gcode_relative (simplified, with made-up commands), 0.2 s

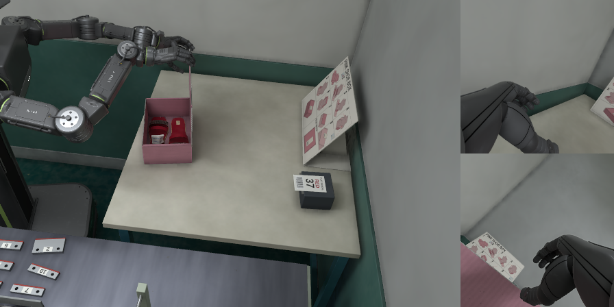R 717 -113 1194, 71 -3 -71, 71 -3 71, 41, tips 12 12 105, 17 66 105, 3 66 105, -10 67 102, -24 69 92. L 739 235 1026, 73 -38 -57, -50 -86 -7, 63, tips 13 -1 105, 18 -77 106, 4 -77 105, -10 -79 102, -23 -79 90. Base. Camera 659 -1371 2045, 13 69 -71, 99 -13 6

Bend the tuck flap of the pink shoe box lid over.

T1 G91 G1 X4.7 Y-0.8 Z-15.8 A0.0 B0.0 C0.0 S41.5
